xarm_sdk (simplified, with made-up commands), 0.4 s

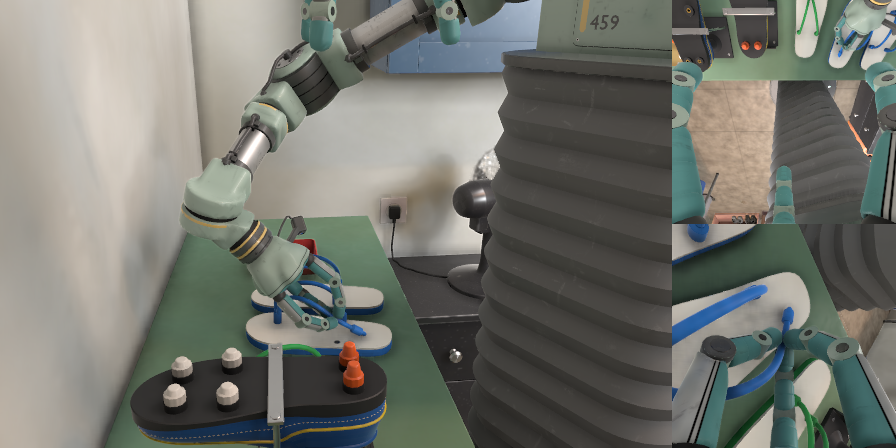R 356 -254 837, -58 37 -73, 15 93 34, 4, tips 0 -11 146, 7 4 145, -9 6 145. L 446 -81 1242, 0 0 -100, 0 -100 0, 142, tips 0 82 147, 71 -41 147, -71 -41 147. Base. Camera 774 336 1257, -55 -76 -36, -81 59 0
right.set_servo_cartesian([355.7, -254.2, 837.2, 154.7, -36.4, -173.8])
right.set_gripper_position(24)
right.move_thumb(0.0, -10.6, 145.6)
right.move_index(7.0, 4.4, 144.9)
right.move_middle(-9.4, 5.9, 145.5)
left.set_servo_cartesian([445.9, -80.7, 1241.5, -179.9, 0.1, 0.0])
left.set_gripper_position(850)
left.move_thumb(0.0, 82.0, 146.6)
left.move_index(71.1, -41.0, 146.5)
left.move_middle(-71.1, -41.1, 146.5)
base.move(0.0, 0.0, 0.0)

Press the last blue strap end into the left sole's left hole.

right.set_servo_cartesian([357.5, -254.3, 836.5, 155.0, -36.2, -174.4])
right.set_gripper_position(0)
right.move_thumb(0.0, -3.6, 142.6)
right.move_index(0.0, -0.3, 140.2)
right.move_middle(-0.3, -0.1, 140.5)
left.set_servo_cartesian([446.0, -80.6, 1241.4, -179.9, 0.1, 0.0])
base.move(0.0, -0.2, 0.0)
